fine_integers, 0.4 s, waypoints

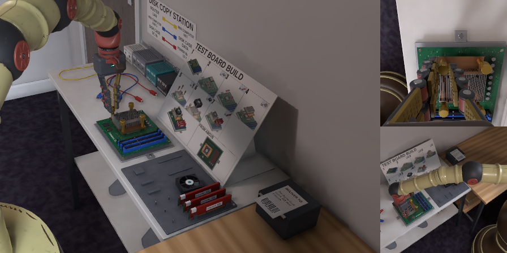R 591 591 79, 0 -1 -100, 100 -5 0, 15. Camera 42 -562 830, 51 67 -55, 81 -58 4
59142,59067,7858,22736,21623,-124,1545

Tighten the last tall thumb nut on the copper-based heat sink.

59167,59132,7830,30415,7838,-54,0
